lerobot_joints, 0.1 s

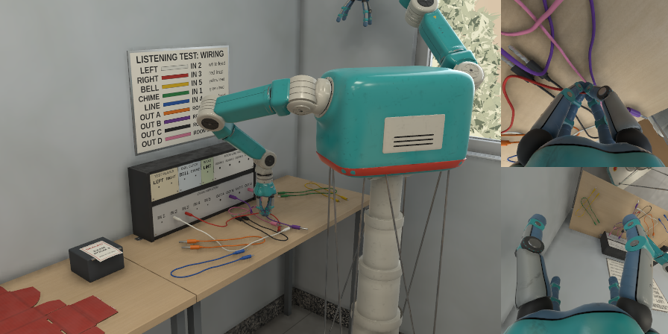R joints 136 27 -87 29 124 -115 -62, 480 -90 1487, 14 10 -98, -17 98 7, 126, tips 0 -73 123, 72 0 123, 0 72 123, -72 0 123. L joints 55 63 -101 112 56 -51 -162, 315 316 795, 1 -1 -100, 56 -83 1, 0, tips 0 5 125, 5 0 126, 0 -5 123, -6 0 124. Torso joints 549. Base. Camera -1316 776 1485, 93 -23 -29, -24 -97 -1
{"right_j1.pos": 135.6, "right_j2.pos": 27.4, "right_j3.pos": -87.3, "right_j4.pos": 28.6, "right_j5.pos": 123.8, "right_j6.pos": -114.5, "right_j7.pos": -61.7, "right_grip.pos": 100, "right_thumb_x.pos": 0.0, "right_thumb_y.pos": -72.6, "right_thumb_z.pos": 123.2, "right_index_x.pos": 72.4, "right_index_y.pos": 0.0, "right_index_z.pos": 123.3, "right_middle_x.pos": 0.0, "right_middle_y.pos": 72.4, "right_middle_z.pos": 123.3, "right_ring_x.pos": -72.4, "right_ring_y.pos": 0.0, "right_ring_z.pos": 123.3, "left_j1.pos": 54.9, "left_j2.pos": 63.3, "left_j3.pos": -100.8, "left_j4.pos": 112.0, "left_j5.pos": 55.7, "left_j6.pos": -50.9, "left_j7.pos": -161.9, "left_grip.pos": 0, "left_thumb_x.pos": 0.0, "left_thumb_y.pos": 5.3, "left_thumb_z.pos": 124.6, "left_index_x.pos": 5.5, "left_index_y.pos": 0.0, "left_index_z.pos": 126.4, "left_middle_x.pos": 0.0, "left_middle_y.pos": -5.4, "left_middle_z.pos": 123.1, "left_ring_x.pos": -6.3, "left_ring_y.pos": 0.0, "left_ring_z.pos": 124.0, "t1.pos": 549.5, "forward.pos": 0.0, "left.pos": 0.0, "turn_left.pos": 0.0}

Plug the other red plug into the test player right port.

{"right_j1.pos": 135.6, "right_j2.pos": 27.4, "right_j3.pos": -87.3, "right_j4.pos": 28.6, "right_j5.pos": 123.8, "right_j6.pos": -114.5, "right_j7.pos": -61.7, "right_grip.pos": 100, "right_thumb_x.pos": 0.0, "right_thumb_y.pos": -72.5, "right_thumb_z.pos": 123.2, "right_index_x.pos": 72.3, "right_index_y.pos": 0.0, "right_index_z.pos": 123.3, "right_middle_x.pos": 0.0, "right_middle_y.pos": 72.3, "right_middle_z.pos": 123.3, "right_ring_x.pos": -72.3, "right_ring_y.pos": 0.0, "right_ring_z.pos": 123.3, "left_j1.pos": 55.2, "left_j2.pos": 59.5, "left_j3.pos": -98.9, "left_j4.pos": 112.1, "left_j5.pos": 55.6, "left_j6.pos": -54.5, "left_j7.pos": -154.8, "left_grip.pos": 0, "left_thumb_x.pos": 0.0, "left_thumb_y.pos": -8.9, "left_thumb_z.pos": 116.7, "left_index_x.pos": -15.6, "left_index_y.pos": 0.0, "left_index_z.pos": 113.9, "left_middle_x.pos": 0.0, "left_middle_y.pos": 9.5, "left_middle_z.pos": 113.3, "left_ring_x.pos": 11.4, "left_ring_y.pos": 0.0, "left_ring_z.pos": 113.3, "t1.pos": 549.5, "forward.pos": -0.2, "left.pos": 0.0, "turn_left.pos": 0.0}
